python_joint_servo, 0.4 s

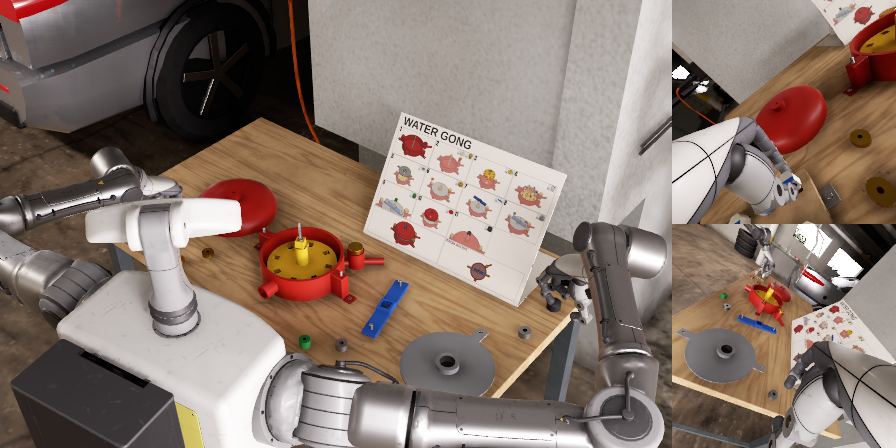R joints 47 78 -33 98 112 -73 -39, 613 -399 174, 0 0 -100, 39 92 0, 24, tips 15 23 122, 17 78 124, 7 47 80, -11 44 72. L joints 10 83 -21 108 70 -46 17, 580 538 48, 0 0 -100, -98 19 0, 4, tips 16 -35 135, 17 -64 136, 7 -47 75, -11 -44 66. Torso joints 676. Base. Camera -535 -661 1273, 66 43 -62, 52 -85 -3
right.servo_j([0.822, 1.367, -0.571, 1.718, 1.950, -1.268, -0.688])
right.gripper.move(0.024)
right.move_thumb(0.015, 0.023, 0.122)
right.move_index(0.017, 0.078, 0.124)
right.move_middle(0.007, 0.047, 0.080)
right.move_ring(-0.011, 0.044, 0.072)
left.servo_j([0.181, 1.443, -0.358, 1.876, 1.219, -0.800, 0.294])
left.gripper.move(0.004)
left.move_thumb(0.016, -0.035, 0.135)
left.move_index(0.017, -0.064, 0.136)
left.move_middle(0.007, -0.047, 0.075)
left.move_ring(-0.011, -0.044, 0.066)
torso.move(0.676)
base.move(0.000, 0.000, 0.000)

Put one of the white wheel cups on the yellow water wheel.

right.servo_j([0.823, 1.367, -0.572, 1.717, 1.950, -1.269, -0.688])
right.move_thumb(0.014, 0.022, 0.122)
left.servo_j([0.319, 1.464, -0.357, 1.936, 1.529, -0.906, -0.100])
left.gripper.move(0.000)
left.move_thumb(0.017, -0.042, 0.133)
left.move_index(0.018, -0.057, 0.135)
left.move_middle(0.007, -0.047, 0.073)
left.move_ring(-0.011, -0.044, 0.065)
